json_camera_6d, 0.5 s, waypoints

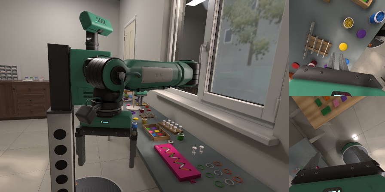R -91 156 388, -5 98 18, -100 -5 -1, 110. L -37 72 1470, -5 98 18, -82 6 -57, 14. Base. Camera 494, 6 -98 -19
{"right": {"position": [-0.091, 0.156, 0.388], "rotation": [-0.004, 0.184, -0.983, -0.999, -0.050, -0.005], "gripper": 0.110}, "left": {"position": [-0.037, 0.072, 1.470], "rotation": [0.569, 0.176, -0.803, -0.821, 0.061, -0.568], "gripper": 0.014}, "base": [0.000, 0.000, 0.000]}

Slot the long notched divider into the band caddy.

{"right": {"position": [-0.091, 0.156, 0.389], "rotation": [-0.004, 0.183, -0.983, -0.999, -0.049, -0.005], "gripper": 0.110}, "left": {"position": [0.067, 0.110, 1.606], "rotation": [0.359, 0.190, -0.914, -0.932, 0.021, -0.362], "gripper": 0.014}, "base": [0.000, 0.000, 0.000]}
